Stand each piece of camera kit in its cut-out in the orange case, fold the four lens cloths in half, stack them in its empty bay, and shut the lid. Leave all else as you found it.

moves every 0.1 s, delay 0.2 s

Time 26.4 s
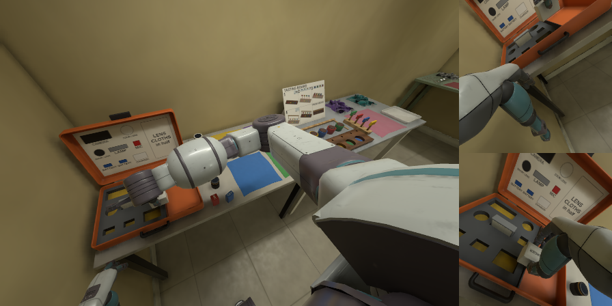C545 R418650329500600500456501590041t522527653i530588655m506589654e531587359 L406678260500600500543500410119t521514652i530370654m506370654e464646136 E468545

R487511490501501500500e476490499
R493505496t500516497e486488502
hold
hold
hold
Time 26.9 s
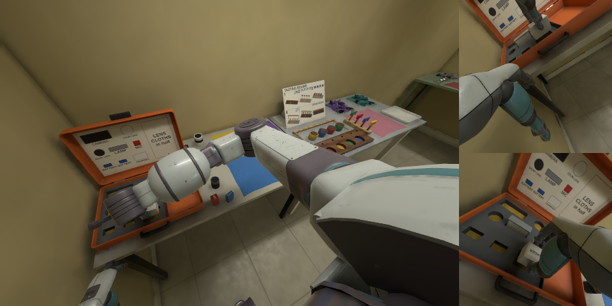C545 R411656323500600500459500591041t522527653i530588655m506589654e521585358 L406678260500600500543500410119t521514652i530370654m506370654e464646136 E468545

hold
R500502500
R500504500
R500506500
R500506500
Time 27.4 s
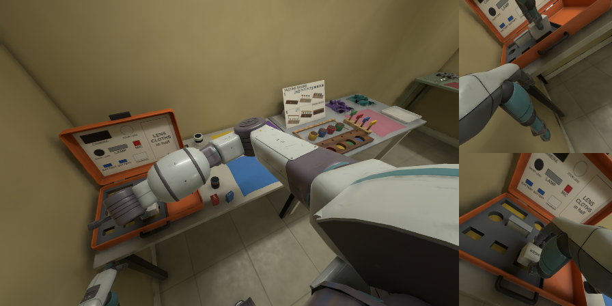C545 R411656323500600500458500591041t521527653i530588655m506589654e521586358 L406678260500600500543500410119t521514652i530370654m506370654e464646136 E468545

R500506500
R500505500
hold
hold
hold
